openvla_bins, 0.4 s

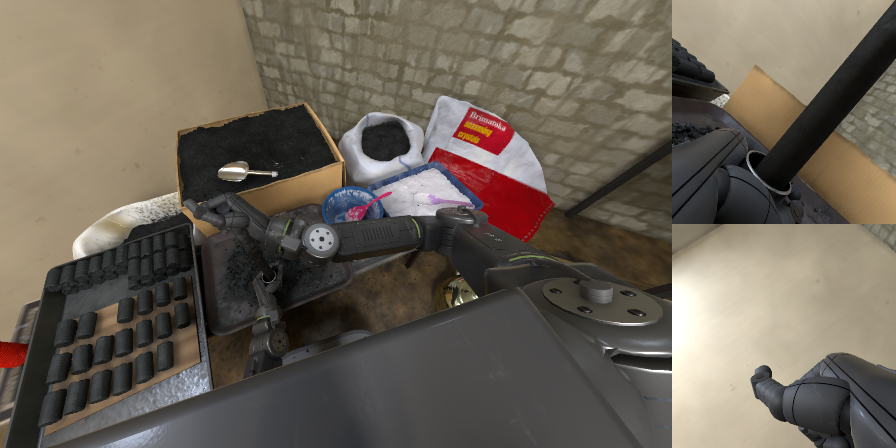R -224 0 348, -91 30 -27, -35 -92 15, 0, tips 51 56 84, 18 35 54, 4 32 56, -8 26 53, -19 22 62. L -167 123 646, 44 -68 58, 89 41 -19, 0, tips 15 -32 102, 18 -44 103, 3 -42 103, -10 -42 102, -23 -50 92. Base. Camera 682, 0 -55 -84

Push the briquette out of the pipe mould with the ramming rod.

128 130 132 128 128 128 0 128 128 128 128 128 128 128 128 128 128 128 128 128 128 128 128 128 128 128 128 128 0 128 128 128 128 128 128 128 128 128 128 128 128 128 128 128 128 128 128
